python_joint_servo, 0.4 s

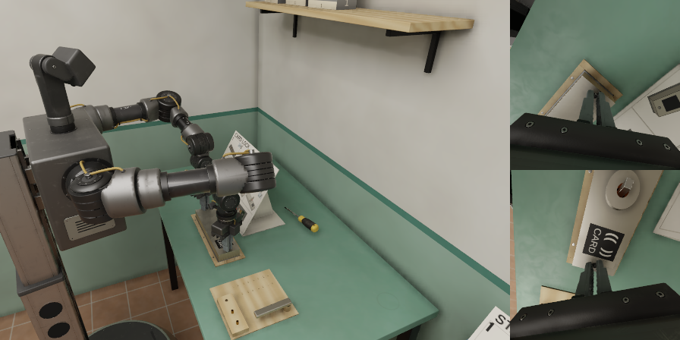R joints 97 25 -122 116 -61 -6 -115, 443 -196 50, 0 0 -100, 93 37 0, 7. L joints 92 8 -114 97 -67 0 109, 484 71 50, 0 0 -100, 94 35 0, 7. Torso joints 740. Base. Camera 5 -1038 874, 48 73 -48, 84 -54 1
right.servo_j([1.691, 0.443, -2.130, 2.016, -1.063, -0.107, -2.006])
right.gripper.move(0.007)
left.servo_j([1.612, 0.137, -1.983, 1.693, -1.161, -0.007, 1.905])
left.gripper.move(0.007)
torso.move(0.740)
base.move(0.000, 0.000, 0.000)

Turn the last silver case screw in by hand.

right.servo_j([1.651, 0.467, -2.060, 2.016, -1.125, -0.122, -1.012])
right.gripper.move(0.000)
left.servo_j([1.690, 0.099, -2.112, 1.710, -1.031, 0.050, 0.947])
left.gripper.move(0.000)
torso.move(0.739)
